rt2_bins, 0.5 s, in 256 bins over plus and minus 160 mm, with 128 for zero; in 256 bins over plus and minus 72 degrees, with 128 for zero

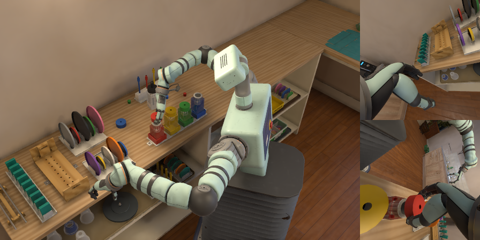R 469 -56 151, 34 11 -93, -33 94 -1, 49, tips 13 8 104, 20 69 105, 5 69 105. L 485 465 201, 0 0 -100, -99 -14 0, 60, tips 13 -3 104, 20 -75 105, 6 -76 105. Base. Camera -23 1183 1361, 21 -70 -68, -96 -29 0

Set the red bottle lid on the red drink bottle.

0 131 130 123 121 136 128 148 128 128 128 128 128 128 128 128 128 128 128 128 128 128 128 64 128 128 128 128 128 128 128 128 128 128 128 128
